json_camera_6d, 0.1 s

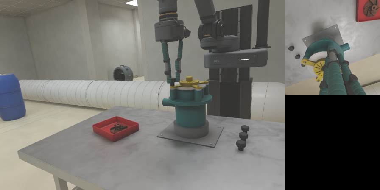R 110 -61 696, 10 97 23, -98 4 22, 25. Camera 1104, -9 -97 -23
{"arm": {"position": [0.110, -0.061, 0.696], "rotation": [-0.199, 0.250, -0.948, -0.975, 0.045, 0.216], "gripper": 0.025}}

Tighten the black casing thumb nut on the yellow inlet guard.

{"arm": {"position": [0.110, -0.061, 0.696], "rotation": [-0.650, 0.241, -0.721, -0.754, -0.084, 0.651], "gripper": 0.016}}
